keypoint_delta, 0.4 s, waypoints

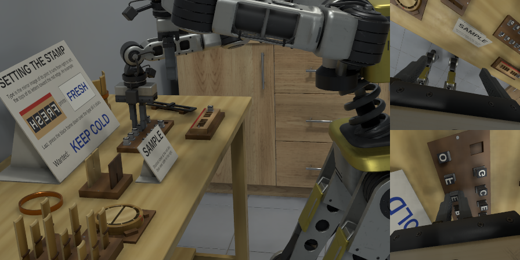R -197 614 1760, 0 100 0, 97 0 -25, 14. L -77 370 1442, 0 100 0, -5 0 100, 110. Base. Camera 1427, -2 34 94, 100 6 0

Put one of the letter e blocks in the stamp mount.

R513461505505501499496501501 B500500500
